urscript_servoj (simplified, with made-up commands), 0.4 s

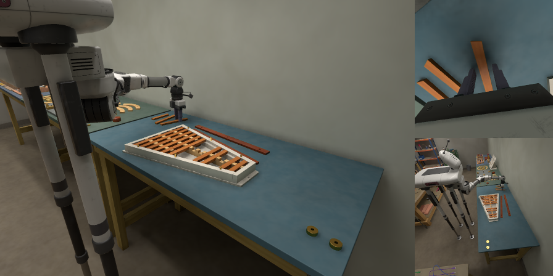R joints -55 92 101 57 82 82 12, 835 299 19, 0 0 -100, -23 -97 0, 37. Torso joints 595. Base. Camera -69 -745 468, 69 61 -39, 67 -75 -1
servoj([-0.9566, 1.6142, 1.7566, 0.9987, 1.4323, 1.4371, 0.2048])
rq_move(168)
set_torso([0.595])
set_base([0.000, 0.000, 0.0000])

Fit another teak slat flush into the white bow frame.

servoj([-0.9560, 1.6087, 1.7594, 0.9977, 1.4354, 1.4310, 0.2050])
rq_move(254)
set_base([0.000, 0.000, -0.0001])
